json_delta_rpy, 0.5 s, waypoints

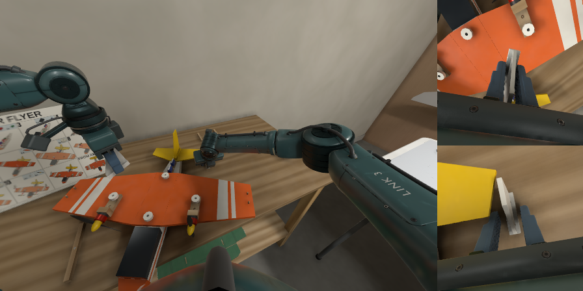R 601 54 18, 48 15 -86, 31 -95 1, 30. L 391 267 210, 1 0 -100, 67 74 1, 15. Base. Head 0 38. Camera 116 0 494, 79 0 -62, 0 -100 0

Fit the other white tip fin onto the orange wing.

{"right": {"position": {"x": 0.5, "y": -0.3, "z": 0.0}, "rotation": {"roll": 0.0, "pitch": -0.1, "yaw": 0.0}, "grip": 0.19}, "left": {"position": {"x": 0.0, "y": 0.1, "z": 0.0}}, "base": {"forward": 0.0, "left": -0.1, "turn_left": 0.0}}
